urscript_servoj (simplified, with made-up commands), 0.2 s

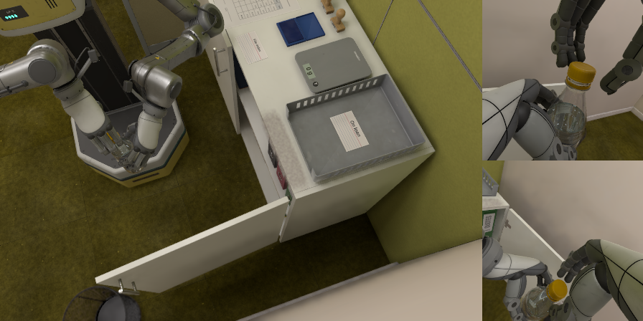R joints 93 26 -74 103 -121 84 -97, 525 112 1025, -1 -3 -100, 97 26 -2, 45, tips 14 20 134, 25 81 135, 6 81 135, -11 82 131. L joints 10 37 -25 131 45 -58 59, 524 110 912, -9 -74 -67, -99 12 0, 52, tips 13 -16 134, 25 -83 135, 7 -87 135, -11 -83 131. Torso joints 737. Camera 1036 329 1867, -36 8 -93, 32 95 -4
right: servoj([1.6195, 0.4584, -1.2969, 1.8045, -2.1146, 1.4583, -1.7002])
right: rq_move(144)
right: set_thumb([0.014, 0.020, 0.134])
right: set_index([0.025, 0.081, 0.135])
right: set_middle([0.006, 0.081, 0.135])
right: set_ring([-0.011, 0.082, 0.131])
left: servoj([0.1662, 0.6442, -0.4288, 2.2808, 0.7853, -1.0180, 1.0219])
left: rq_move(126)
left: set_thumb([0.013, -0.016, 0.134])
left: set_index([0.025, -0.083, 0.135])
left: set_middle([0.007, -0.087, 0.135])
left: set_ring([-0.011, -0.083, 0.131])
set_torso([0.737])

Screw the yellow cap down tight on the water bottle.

right: servoj([1.6183, 0.4573, -1.2988, 1.8048, -2.1188, 1.4565, -1.6977])
right: rq_move(145)
right: set_ring([-0.011, 0.083, 0.131])
left: servoj([0.1664, 0.6455, -0.4278, 2.2829, 0.7861, -1.0190, 1.0232])
left: rq_move(163)
left: set_thumb([0.011, -0.038, 0.130])
left: set_index([0.024, -0.072, 0.133])
left: set_middle([0.006, -0.081, 0.134])
left: set_ring([-0.010, -0.080, 0.131])
